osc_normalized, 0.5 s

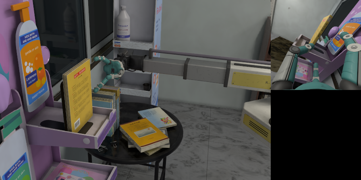R 346 751 444, -78 62 8, 62 78 3, 98, tips 0 -13 147, 68 40 146, -68 39 147. Camera -711 1054 915, 83 -34 -44, -38 -93 1

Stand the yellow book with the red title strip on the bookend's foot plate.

done
